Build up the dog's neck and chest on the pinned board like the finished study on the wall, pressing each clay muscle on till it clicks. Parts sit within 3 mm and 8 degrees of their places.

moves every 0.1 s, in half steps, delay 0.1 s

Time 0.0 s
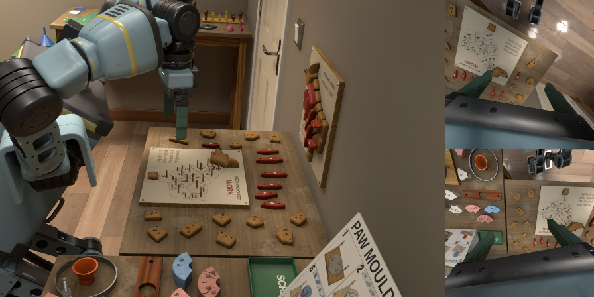C528 R480602466501600500472500596110e423569418 L472604565500600500471500596110e431579622

hold
B500501494
B501502480
B502504463
B502505449
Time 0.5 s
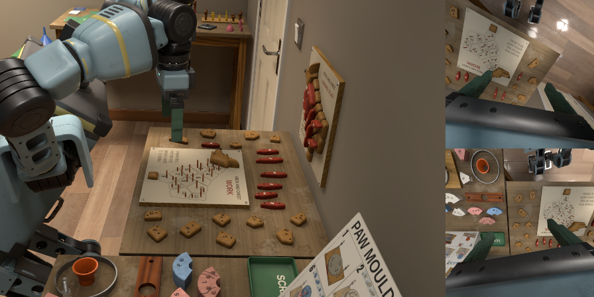C528 R477602462501600500476500597110e420569417 L474604561500600500475500597110e433579621

B502506441
B503506442
B502505451
B501504465
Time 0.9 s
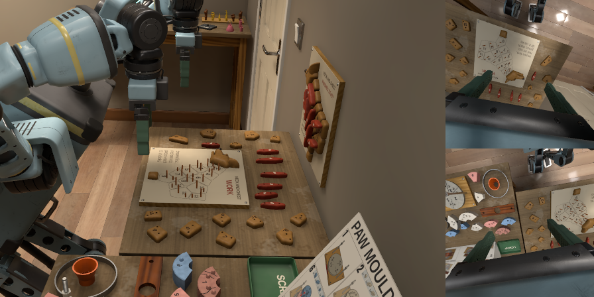C528 R465601447501600500493500600110e402569413 L479604546500600500492500600110e449579612

B501502483
hold
hold
hold
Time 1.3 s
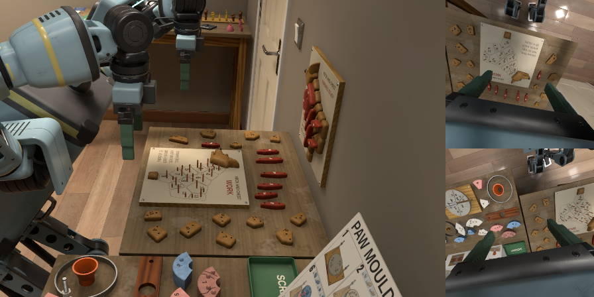C528 R462602444501600500498500600110e395569413 L480604542500600500497500600110e455579608

hold
hold
hold
R501500502504502498500
R500500504506504498500
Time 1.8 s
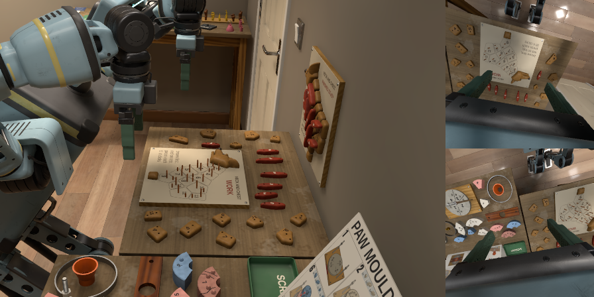C528 R462602444501600500498500600110e395569413 L480604542500600500497500600110e455579608

R498500505509506496500
R499500509513508495500e486506493
R500498511519512492500e482508492
R501496513521514494500e480512489
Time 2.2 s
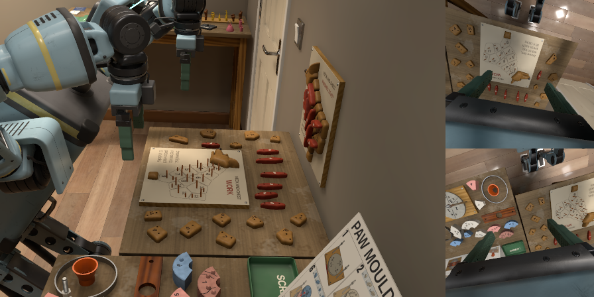C528 R462602445504600507502493600110e393571411 L480604542500600500497500600110e455579608

R500494515525516492500e480516487
R501492519529518492500e476518484
R502488521534520493500e475522482
R503482523537522491500e473524481
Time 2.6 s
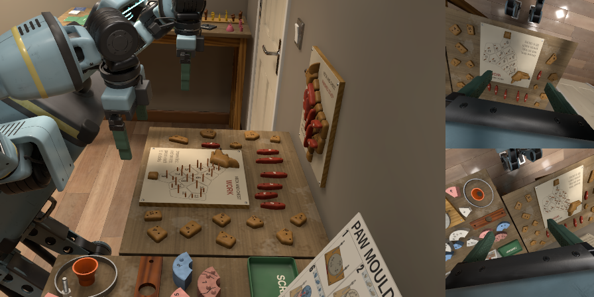C528 R462600449511596525513474596110e388574408 L480604542500600500497500600110e455579608

R503478524542524492500e469528478
R503472524547524494500e471532477
R503464524552524496500e473538476
R505456522556526499500e473540476
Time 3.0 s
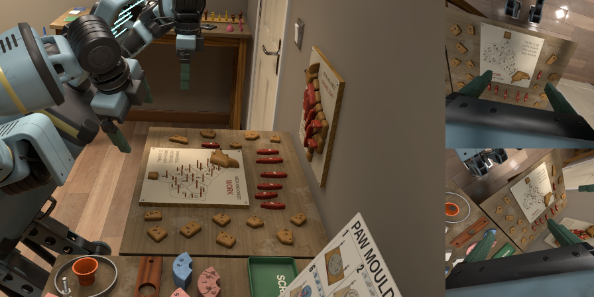C528 R463596454523583551526444579110e382580404 L480604542500600500497500600110e455579608

R504448520560526499500e474544474
R504442516564526504500e476548473
R503434507568524509500e481548475
R504428500572522512500e483552474
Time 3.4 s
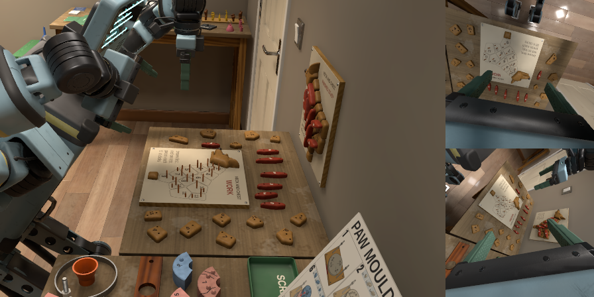C528 R464584459536553577539417539110e377589398 L480604542500600500497500600110e455579608

R504424494575518515500e488556475
R503422486579514520500
R505424474581510525500
R507426465583506529500
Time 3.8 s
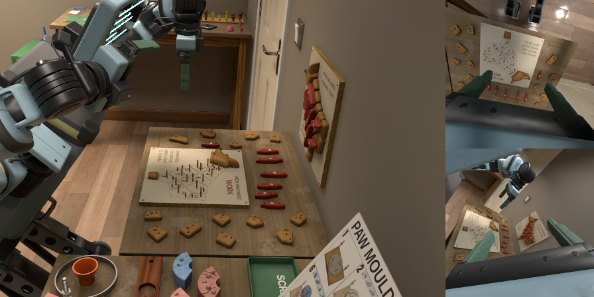C528 R464568457544509589552416483110e374601393 L480604542500600500497500600110e455579608

R509430459584502533500e508558477
R514440455584496537500e517558478
R521450451584490542500e525554481
R527462450581484545500e528550484
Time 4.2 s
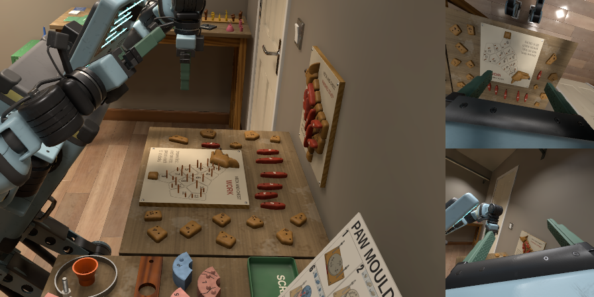C528 R466553449549465580568458440110e376613388 L480603542500600500497500600110e455579608

R534474456580478548500e533542486
R541486464577474551500e538540487
R549500476574472554500e543536489
R552514490569468558500e546530492
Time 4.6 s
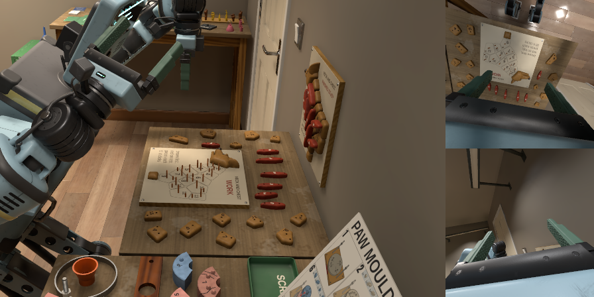C528 R474547439557442559581525446110e383623385 L480603542500600500497500600110e455579608

R554526506564466563500
R557534522561466566500e552514494
R560548541559464571500e557508496
R559562560555462577500e558500500
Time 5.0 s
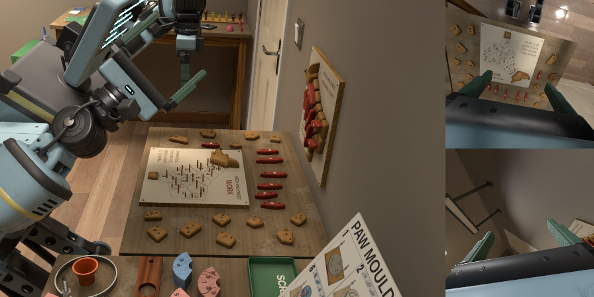C528 R486552440571446545563577492110e394628384 L480604542500600500497500600110e455579608

R559580571552464585500e561492506
R554592580548468591500e564484509
R545600583542476593500e563474511 Le500496500
R534604579536484593500e561468516
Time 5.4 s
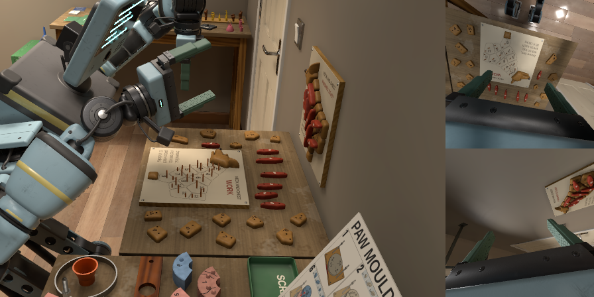C528 R499568455583478550502592538110e407626385 L480603542500600500497500600110e455579608

R523602573530490591500e556468516
R513602564525498589500e553464519
R503600555519506585500e549464521
R493594546514510578500e548470524
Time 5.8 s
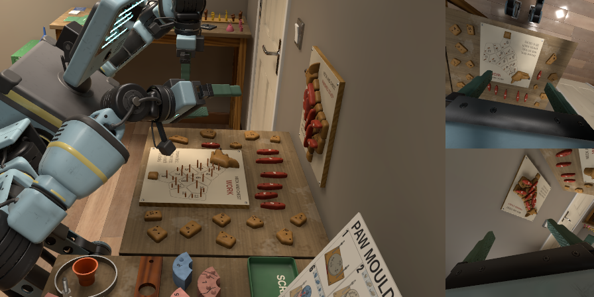C528 R504591472579523557443559556110e420619388 L480604542500600500497500600110e454579608

R485588538508514574500e545468525
R478582531503520572500e543468526
R471574525499522567500e539468527
R468566517496524560500e535470527
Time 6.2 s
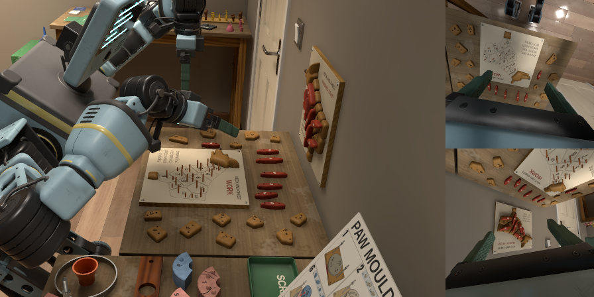C528 R501611481561560552428515568110e430612394 L480604542500600500497500600110e454579608

R466558512492526555500e533470528
R464552506489526552500e532470530
R464542502486526546500e526472528
R464536497484526541500e524474527
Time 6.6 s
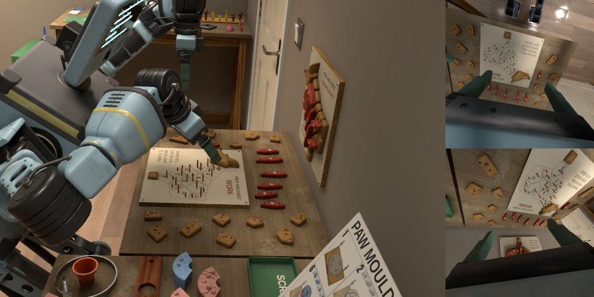C528 R493624483538584538442490581110e437606400 L480604542500600500497500600110e455579608

R465530495482524535500
R469524493482524531500
R471518492483522526500
R473514492483520522500
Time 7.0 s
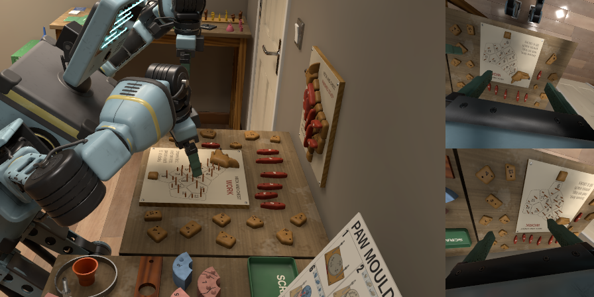C528 R486631482519596521462488592110e442601405 L480604542500600500497500600110e454579608

R475510493484518519500
R480508493487514516500
R484506493488512513500
R486504493489510511500
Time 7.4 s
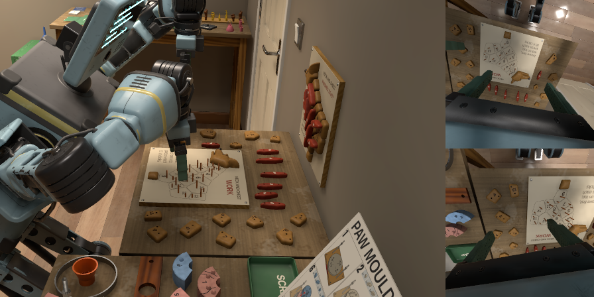C528 R481634481506600507477494597110e444598409 L480604542500600500497500600110e454579608

R490502496492508507500
R492502497495506504500
hold
R499500498498500501500
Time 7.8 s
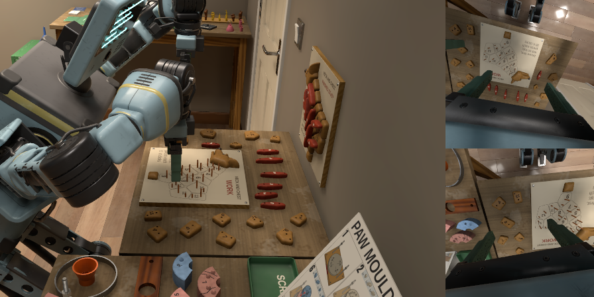C528 R478634479501600501484499599110e445596411 L480604542500600500497500600110e454579608

R500500500
hold
hold
Re493492499
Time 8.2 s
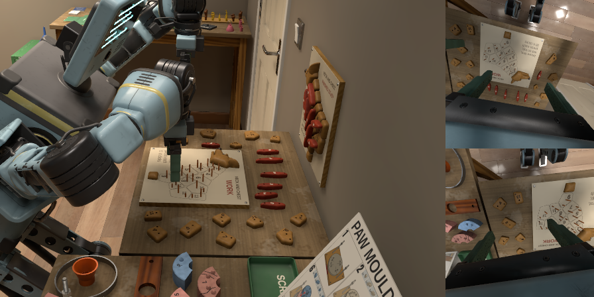C528 R478634479500600500484500599110e445596411 L480604542500600500497500600110e454579608

Re490484502
Re486478503
Re484476504
hold
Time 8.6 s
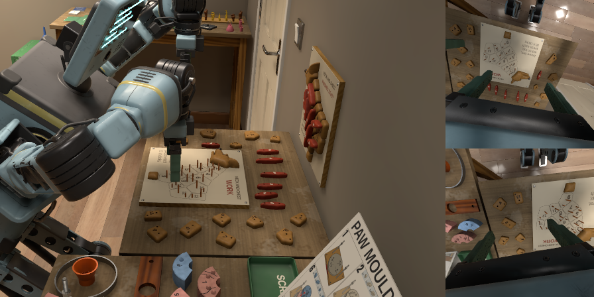C528 R478634479500600500484500599110e443593411 L480604542500600500497500600110e454579608

hold
hold
R498506494500508500460 L512510508500500500460
R497516488500520500460e506526487 L530522520499500498460
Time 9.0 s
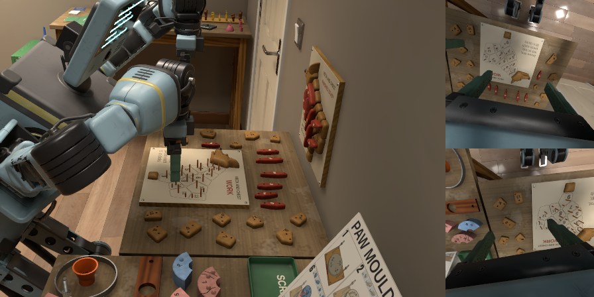C528 R478634479500600500484500599110e442591412 L480604542500600500497500600110e455579608

R495530476500534500460e505546474 L554540538500502496460
R491544467500548500460e497554467 L575554552500502496460
R489550461500558500472e494562464 L587564560500502494500
R488552460501562502500e485558463 L593568564500502494500
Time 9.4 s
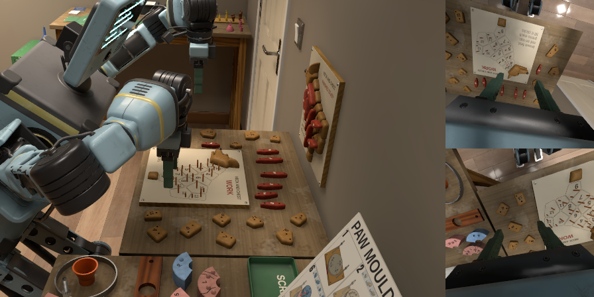C528 R477641474501600500509500600064e442600406 L491612550503600500498500600058e457585614

R488554460499562503500e479552463 L593568566501502493500
R486554460498560501500e476548469 L593568566501502493500
R488546466500554500500 L593568564500504494500
R491538471500544500500 L595568563499504492500
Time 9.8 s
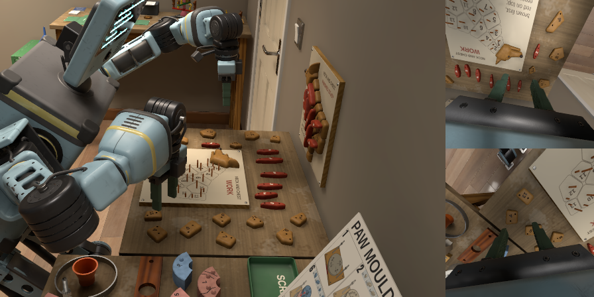C528 R474653466500600500553500585050e438612398 L511627564507600500499500600047e461595621

R494526479500530500500 L595568565501502491500
R497516488500518500500 L593568566501502493500e515540500
R498508494500508500500 L593568566500502494500e516536491
R499502498 L592566562499502492500
